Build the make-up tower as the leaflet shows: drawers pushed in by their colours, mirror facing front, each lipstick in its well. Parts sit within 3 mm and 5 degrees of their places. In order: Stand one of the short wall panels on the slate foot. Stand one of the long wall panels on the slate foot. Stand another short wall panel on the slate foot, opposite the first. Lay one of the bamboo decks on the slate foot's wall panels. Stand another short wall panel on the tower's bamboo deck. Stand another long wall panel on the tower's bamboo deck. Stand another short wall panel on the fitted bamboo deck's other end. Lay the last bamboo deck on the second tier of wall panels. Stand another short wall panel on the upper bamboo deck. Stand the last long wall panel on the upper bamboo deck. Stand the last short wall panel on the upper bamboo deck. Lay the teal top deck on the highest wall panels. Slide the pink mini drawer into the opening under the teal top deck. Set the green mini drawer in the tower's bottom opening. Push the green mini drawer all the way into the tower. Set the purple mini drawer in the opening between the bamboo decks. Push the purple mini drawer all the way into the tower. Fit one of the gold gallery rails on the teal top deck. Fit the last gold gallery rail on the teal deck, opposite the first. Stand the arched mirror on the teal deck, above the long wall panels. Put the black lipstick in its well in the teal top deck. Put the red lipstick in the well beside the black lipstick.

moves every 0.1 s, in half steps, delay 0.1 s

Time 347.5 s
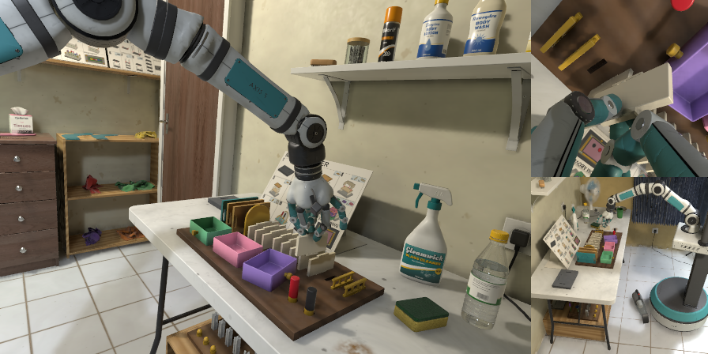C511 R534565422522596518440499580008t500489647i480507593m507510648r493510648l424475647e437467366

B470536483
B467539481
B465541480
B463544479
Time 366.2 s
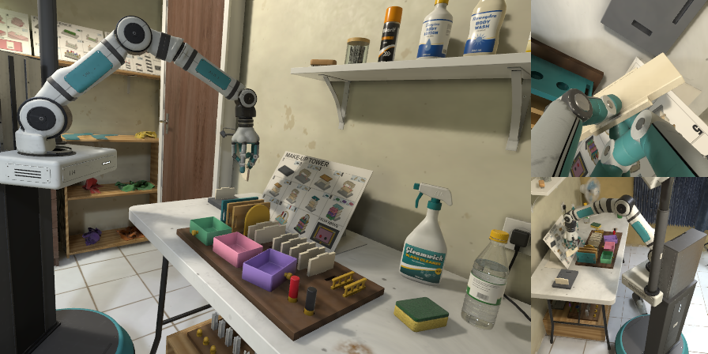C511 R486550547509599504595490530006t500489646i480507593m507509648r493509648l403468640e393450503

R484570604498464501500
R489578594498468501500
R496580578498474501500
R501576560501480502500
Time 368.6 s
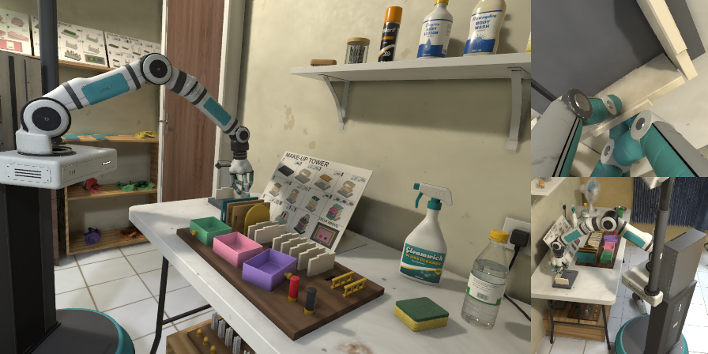C511 R482584579512599509578485561006t500489646i480507593m507509648r493509648l403468640e402471523

Rt500493499m503504500r497504500l510503505
Rl508503504
hold
Rt500496501m503504500r497504500l505502502
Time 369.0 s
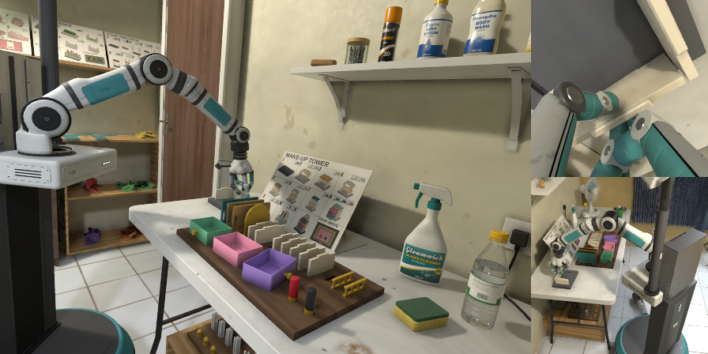C511 R483584579511599509578486561014t500484645i480507593m509512648r491512647l410470644e403471523

Rt500500501m503504500r497504500l504502501
Rt500501501m503504500l504501501
Rt500502501m502502499l504501501
Rl504501501
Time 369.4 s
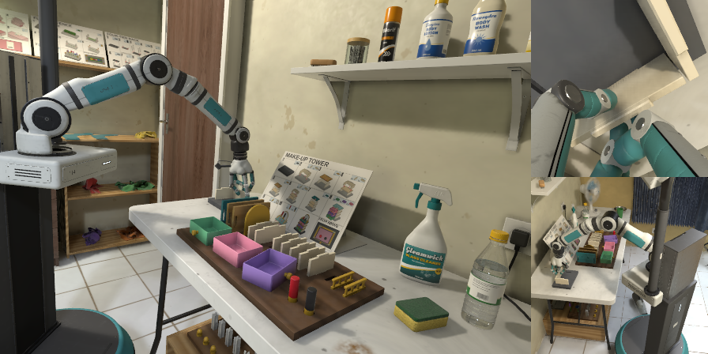C511 R483584579512599509578486561021t500483646i480507593m512516648r488515647l414472645e403471523

Rl504501501
Rm500501500r500500499l504501501
Rl504501500
hold
R499494498l503501500
R496482498l503501500
R495466497500502500500
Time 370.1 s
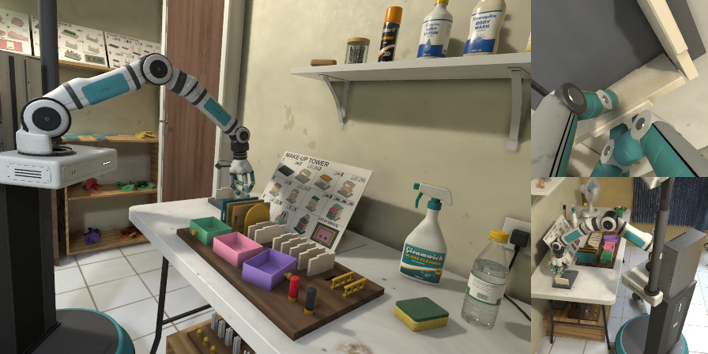C511 R483584579512599509578486561021t500484647i480507593m512516647r488516646l421474646e402471523

R492448488500506500500
R493440474502512499500
R494436444503522500500
R498438418504532502500
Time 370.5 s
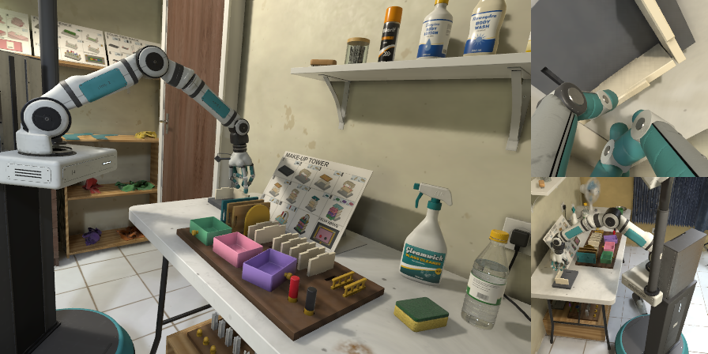C511 R482575577512599508581485557021t500484647i480507593m512516647r488516646l424475646e399464520

R507446394504542502500
R515456382503546500500
R522466375504548499500
R526472374506548500500
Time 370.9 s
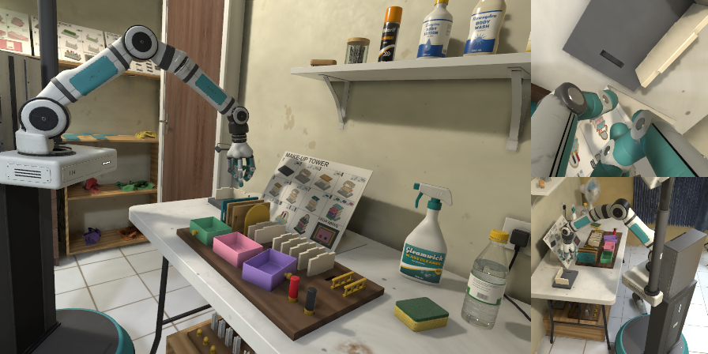C511 R483563555514599508594484531021t500484647i480507593m512516647r488516646l424475646e395453508

R534480373506548500500
R538488375504548499500
R541494375503548497500
R543500376503548497500
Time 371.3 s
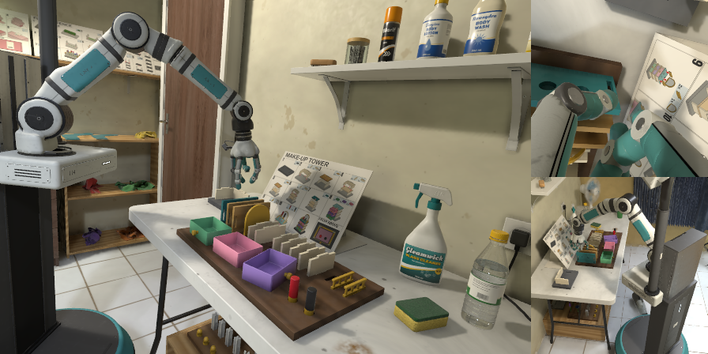C511 R491559528517598507598483495021t500484647i480507593m512516647r488516646l424475646e394448497

R547506377503548497500
R550512380505546496500
R553518383505546496500
R557522385505544496500
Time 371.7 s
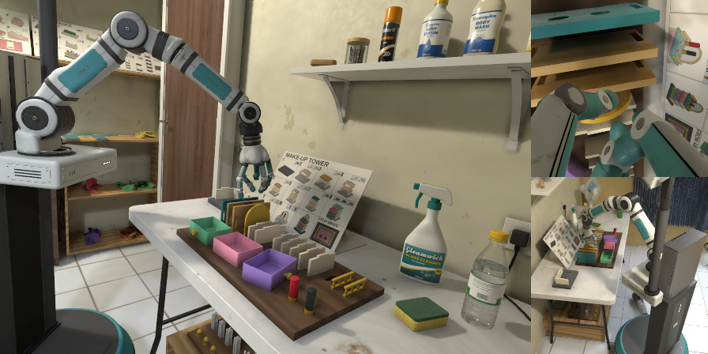C511 R501561502521598503590482460021t500484647i480507593m512516647r488516646l424475646e399451488

R559530388505542493500
R560538395503540492500
R558542408503536492500
R551542424505530493500
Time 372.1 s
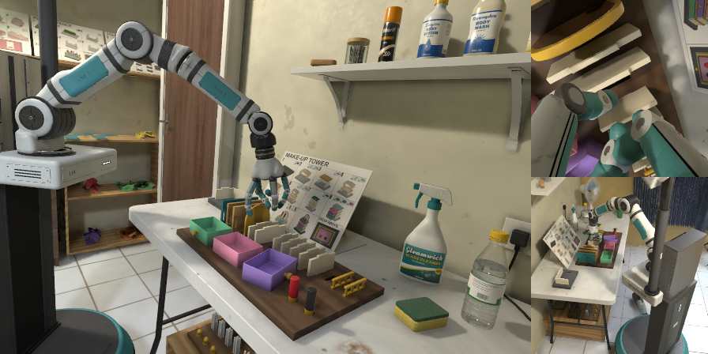C511 R515568478525597500572482433021t500484647i480507593m512516647r488516646l424475646e408460479

R538538449503522495500
R525532471502514496500
R511518488
R502504496
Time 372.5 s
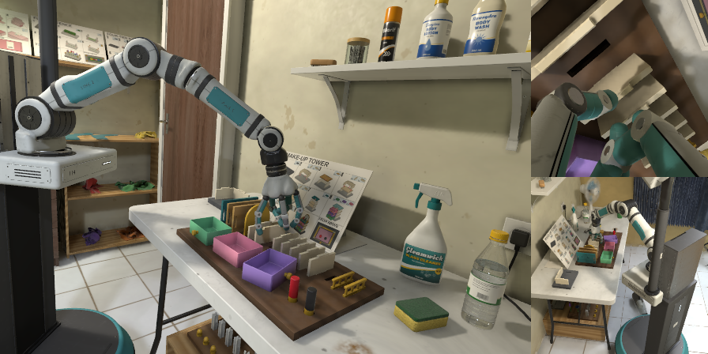C511 R524576465527596498558482421021t500484647i480507593m512516647r488516646l424475646e415470474

hold
hold
hold
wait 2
R498498501
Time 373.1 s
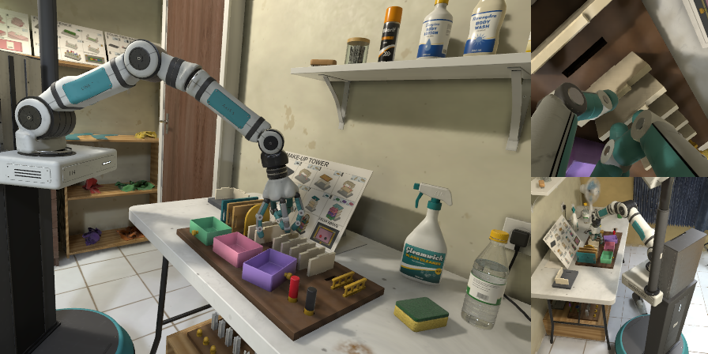C511 R524577465528596498558481420021t500484647i480507593m512516647r488516646l424475646e416471474

hold
hold
hold
R499508498
R497520500
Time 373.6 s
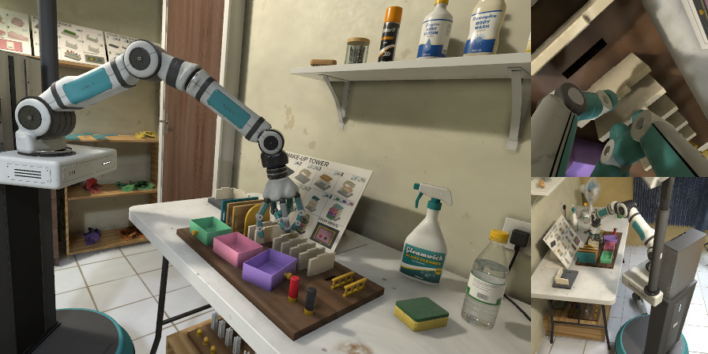C511 R524577465528596498558481420021t500484647i480507593m512516647r488516646l424475646e416471474

R497524500
R497522500
R499518498
R499518498
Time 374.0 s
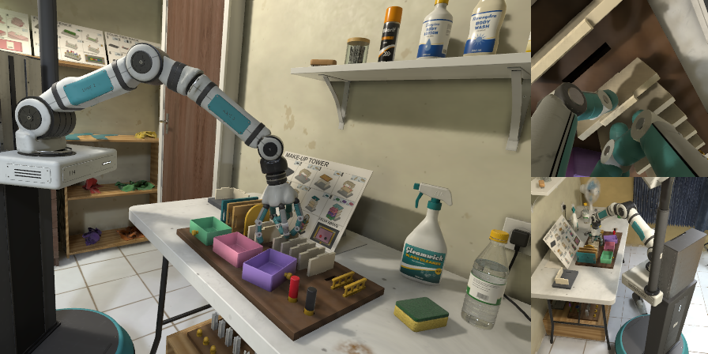C511 R524582465528596498558481420021t500484647i480507593m512516647r488516646l424475646e417473474

R499512498
R497506500
hold
hold
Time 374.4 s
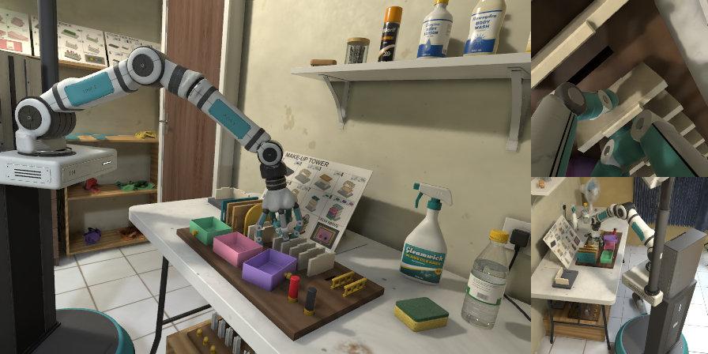C511 R524585465528596498558481420021t500484647i480507593m512516647r488516646l424475646e418475474

hold
Rt500506500m498497500r503497500
hold
Rm498497500r503497500
Rm498497500r502496500
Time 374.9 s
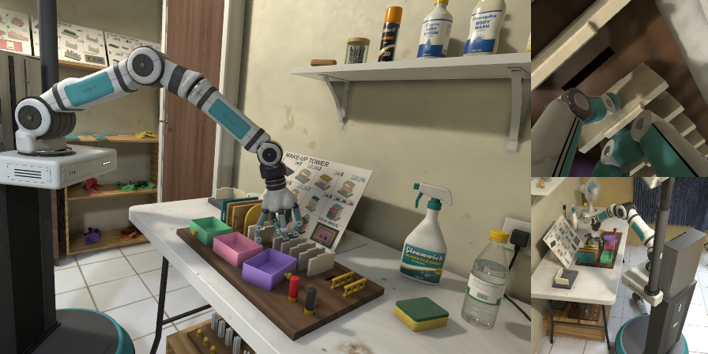C511 R524585466528596498558481420015t500489647i480507593m510514647r490514647l424475646e418475474

Rm498497500r502496500
Rm498497500
R499498498m498497500r502496500
Rt500502499m498496499
Rm498496499r502497499
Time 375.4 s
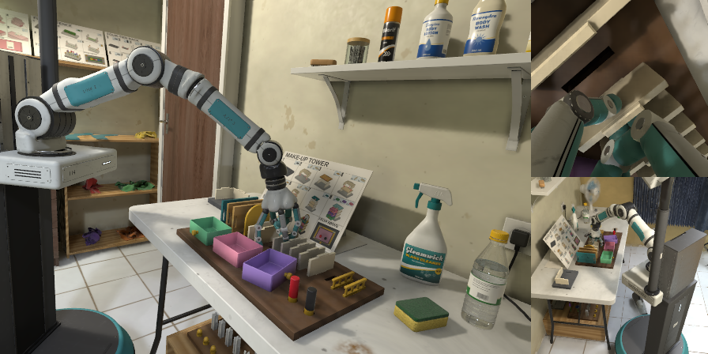C511 R524585466528596498558481421010t500489647i480507593m508512647r492511647l424475646e418475474

Rt500503498r503496498
Rt500504498m497497499r503496498
Rm497497499
R499496498
R499484498
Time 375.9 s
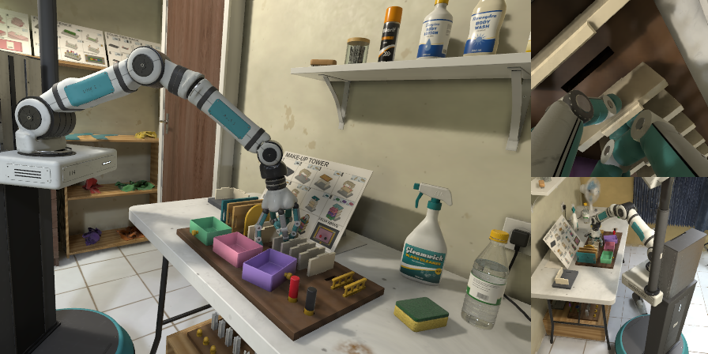C511 R524585465528596498558481420008t500489647i480507593m507510648r493510648l424475646e418475474

R496468498
R483450502500502500500
R467436505500504500500
R445424516500506500500
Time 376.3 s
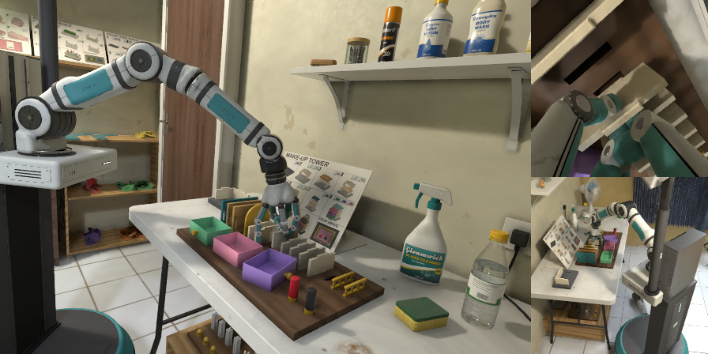C511 R523579466528596498557481420008t500489647i480507593m507510648r493510648l424475646e416471474

R424418528501508502500
R412418544501508502500
R409424557501506502500
R411434571
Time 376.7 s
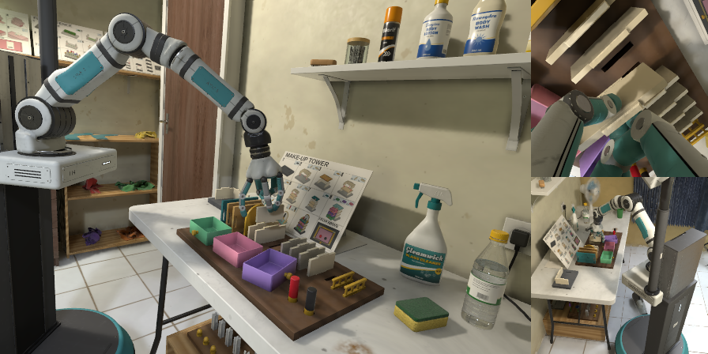C511 R508563472528596497553482417008t500489647i480507593m507510648r493510648l424475646e402453477

R414446584
R420460598501500502500
R427472605503498500500
R438486612503494500500
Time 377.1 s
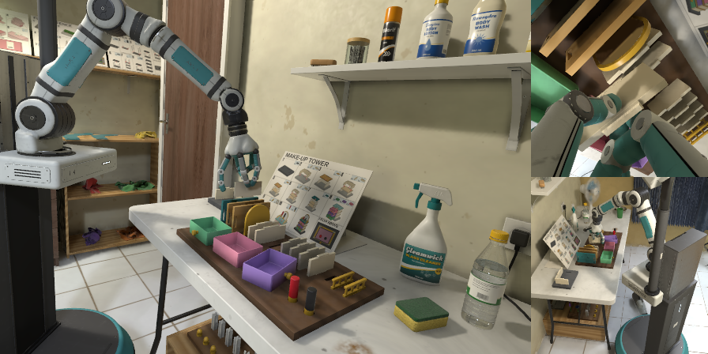C511 R490551490528596497552482416008t500489647i480507593m507510648r493510648l424475646e384440484

R446498618503494503500
R457514622503494503500
R468526622503492503500
R483540618503492503500
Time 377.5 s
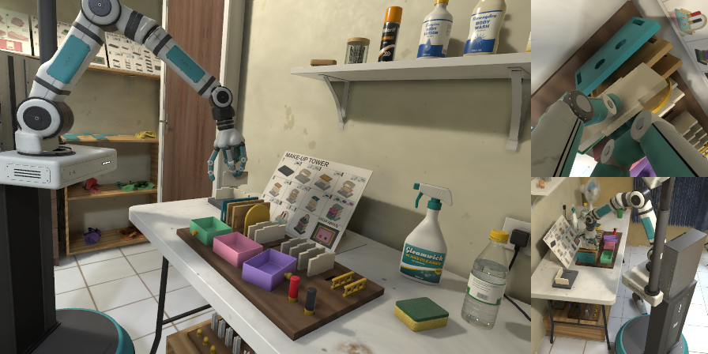C511 R479550515528596499555483418008t500489647i480507593m507510648r493510648l424475646e378437491

R493552614
R507562610501498502500
R518570601501498502500
R526572583501500502500
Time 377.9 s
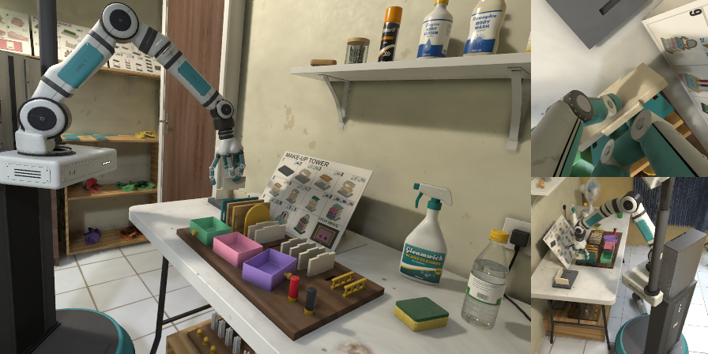C511 R477562541526597500558484420008t500489647i480507593m507510648r493510648l424475646e385444503

R529568565503502500500
R525556542
R520540523502502499500
R511518509
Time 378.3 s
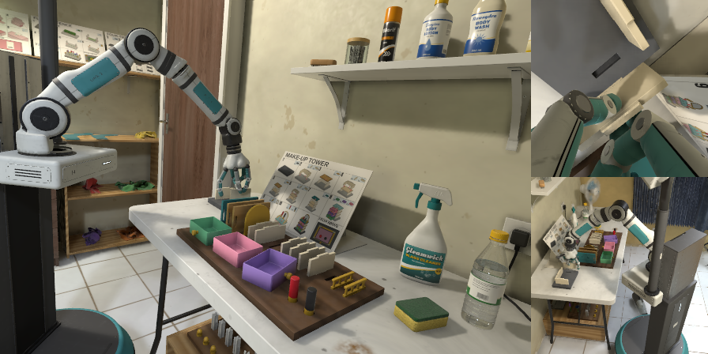C511 R483577556525597500558486420008t500489647i480507593m507510648r493510648l424475646e396456513

R501504502
hold
hold
hold
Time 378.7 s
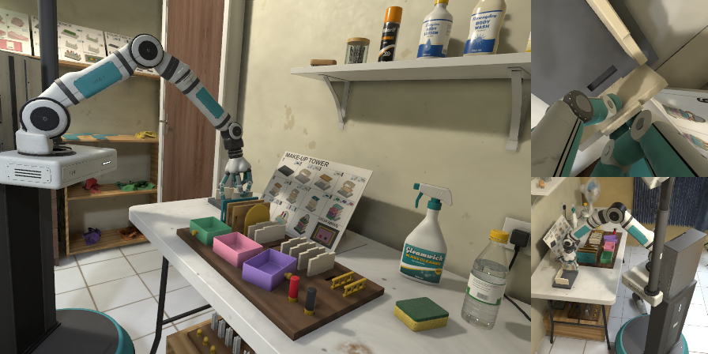C511 R484580557525597500557485419008t500489647i480507593m507510648r493510648l424475646e398459514

hold
hold
R500496497
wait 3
R494502502
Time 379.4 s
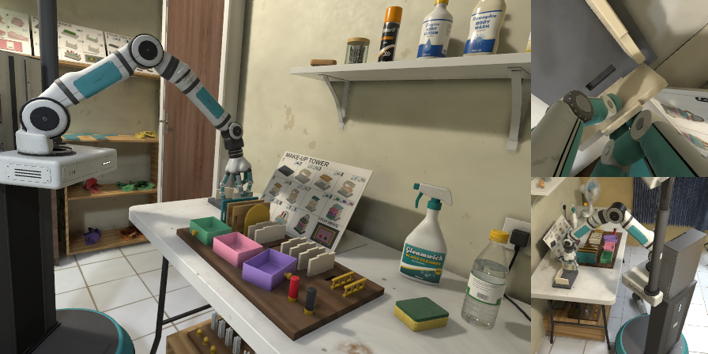C511 R485579557525597500557486419008t500489647i480507593m507510648r493510648l424475646e398459514

R491506505502498499500
R491508508502496499500
R492508507
R494508502
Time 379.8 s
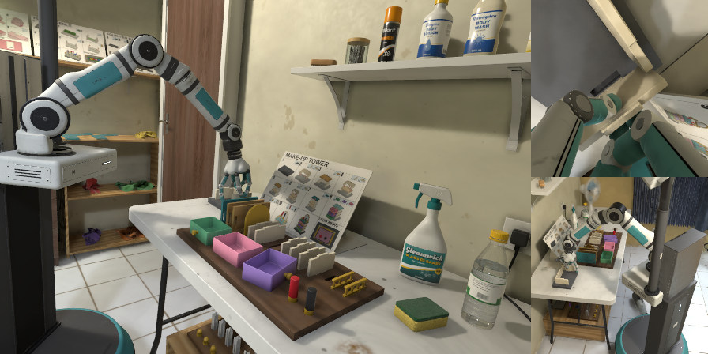C511 R484581558526597501558486420008t500489647i480507593m507510648r493510648l424475646e398459515

R497508500
R499506498
R499504498
R497504497
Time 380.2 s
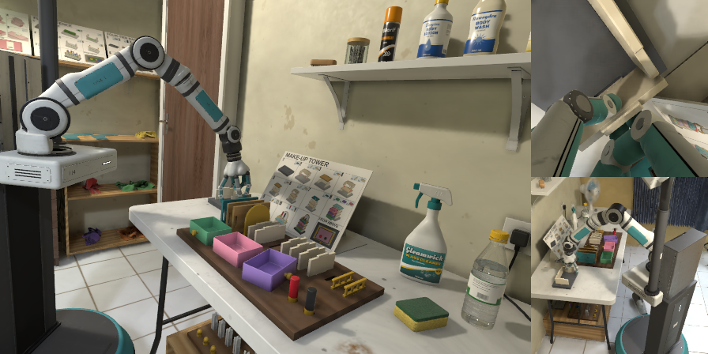C511 R483583559526597502559486420008t500489647i480507593m507510648r493510648l424475646e398460516

R497506497
R499504498
R499502498
hold
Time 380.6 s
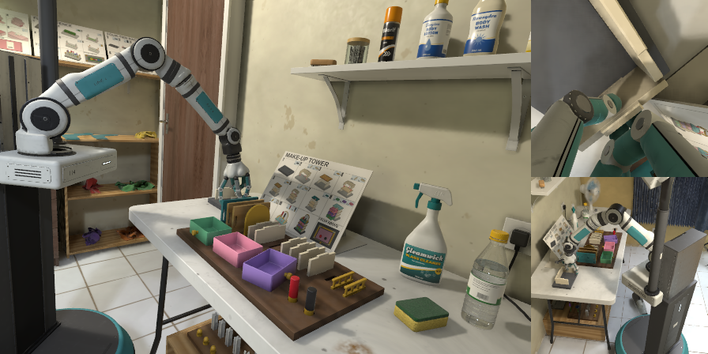C511 R483585559526597502559486420008t500489647i480507593m507510648r493510648l424475646e399461516

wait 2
Rt500494499m502503500r498503500l494498498
Rl492498497
hold
Rt500495500m503503500r498503500l495498498
Rt500499501m502503500r498503500
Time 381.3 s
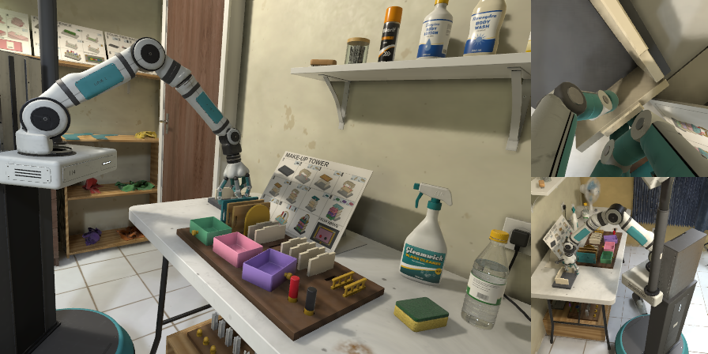C511 R483585559526597501559486420014t500484646i480507593m508512648r491512647l419474645e399461516

Rl498499500
Rt500502500m501501499r499501499l498500500
Rl498500500
Rt500501500l498499500
Rl498499500
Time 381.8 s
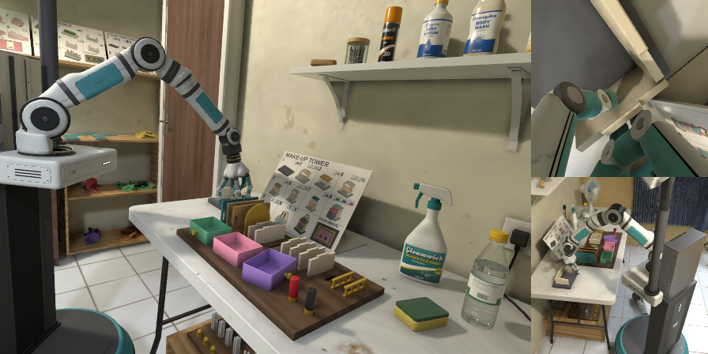C511 R483585559526597502559486420019t500484647i480507593m511514647r489514646l412471643e399461516

Rr500501500l498499500
Rl497499499
R499496498l497499499
R499482498503500500500l497499499
R499466498503498500500l497499499
R501454492498498501500l497499499
R503450479495498504500l497499499
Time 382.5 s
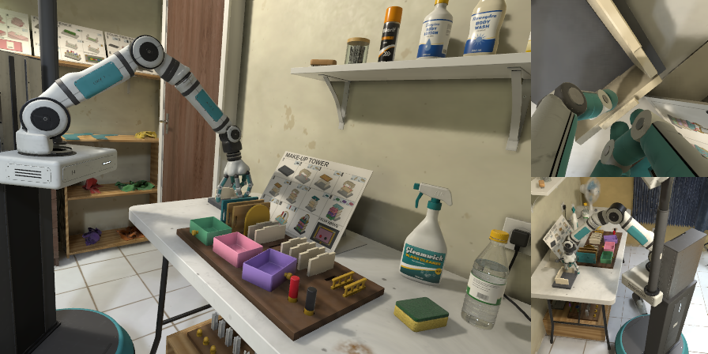C511 R483581559526597503559487420019t500484647i480507593m511514647r489515646l408470642e398459515

R508450454492500509500l497499499
R511456427489500515500l497499499
R516458402486500520500l497499499
R518460387485502526500
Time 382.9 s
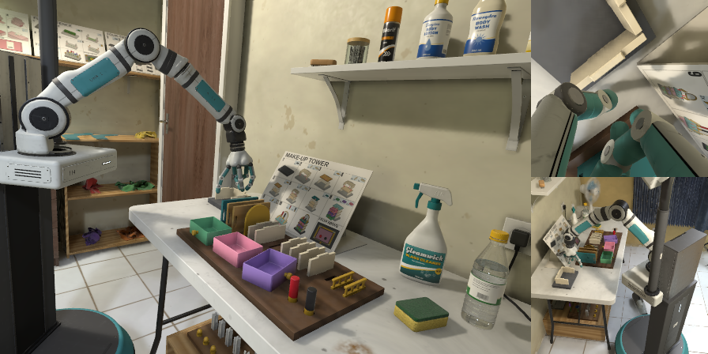C511 R485572550519598497560486422019t500484647i480507593m511514647r490515646l405469641e397455510

R519464378487504527500
R521472377489504528500
R520486388492502531500
R516500405495500528500
